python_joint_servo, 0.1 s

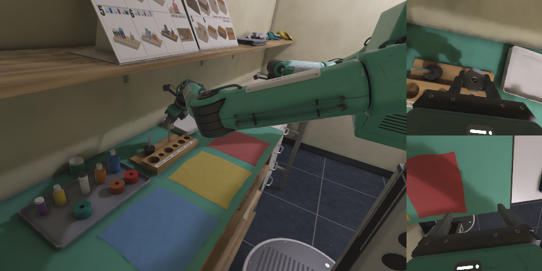R joints 30 67 -44 121 -113 90 -135, 446 -367 162, 0 0 -100, 0 -100 0, 110. L joints 65 10 -81 62 40 -65 -121, 779 22 107, 50 0 -86, 0 -100 0, 46. Torso joints 736. Base. Camera 237 743 546, 39 -79 -48, -86 -49 10
right.servo_j([0.520, 1.171, -0.760, 2.111, -1.970, 1.579, -2.361])
right.gripper.move(0.110)
left.servo_j([1.128, 0.175, -1.414, 1.087, 0.694, -1.129, -2.104])
left.gripper.move(0.046)
torso.move(0.736)
base.move(0.000, 0.000, 0.000)

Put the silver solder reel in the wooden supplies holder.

left.servo_j([1.122, 0.171, -1.417, 1.077, 0.689, -1.119, -2.104])
left.gripper.move(0.036)
